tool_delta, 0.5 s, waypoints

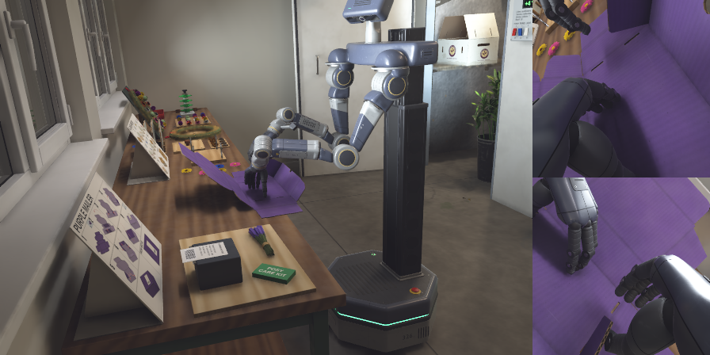R -54 522 1856, -16 98 -11, -81 -19 -55, 43, tips 15 18 124, 21 77 126, 4 77 125, -12 77 122, -28 79 109. L -64 590 1696, -2 100 2, 31 3 -95, 96, tips 16 9 123, 21 -106 124, 4 -106 126, -13 -107 122, -28 -104 102. Base. Camera 1346, -2 30 95, 100 7 0

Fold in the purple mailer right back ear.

R396527481515507523501t500499501i500499500m500499500r500500500l500500500 L503502510497502500500t501499499i500500500m500505501r500500500l500500500 B500501500
